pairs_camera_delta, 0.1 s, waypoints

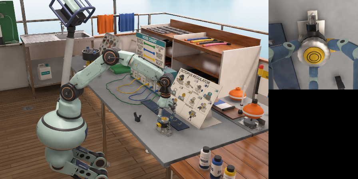R 184 179 1663, 0 92 38, -99 -5 10, 55, tips 0 -34 146, 32 19 146, -31 19 146. Base. Camera 883, 0 -92 -38

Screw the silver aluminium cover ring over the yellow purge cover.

position x=+1 y=+2 z=+1 rotation rx=+0.1 ry=-0.2 rz=+0.1 grip=+6 thumb thumb_x=+0 thumb_y=-5 thumb_z=+0 index index_x=+2 index_y=+1 index_z=+0 middle middle_x=-2 middle_y=+1 middle_z=+0 | base forward=+0 left=+0 turn_left=-0.1
